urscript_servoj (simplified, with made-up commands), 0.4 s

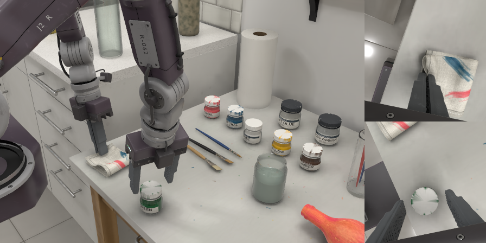R joints 7 43 126 63 19 -146, 375 -152 77, 6 28 -96, 97 -22 0, 67. L joints -7 55 116 60 12 -44, 392 98 22, 3 -19 -98, 14 -97 19, 2. Torso joints 667. Camera -14 -720 624, 55 66 -50, 77 -64 0
right: servoj([0.1297, 0.7587, 2.1971, 1.0918, 0.3333, -2.5402])
right: rq_move(99)
left: servoj([-0.1227, 0.9569, 2.0243, 1.0539, 0.2151, -0.7691])
left: rq_move(249)
set_torso([0.667])

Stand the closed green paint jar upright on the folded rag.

right: servoj([0.1383, 0.8341, 2.1901, 1.2935, 0.3144, -2.7602])
right: rq_move(110)
left: servoj([-0.1032, 0.9393, 2.0375, 1.0572, 0.2285, -0.7894])
left: rq_move(194)
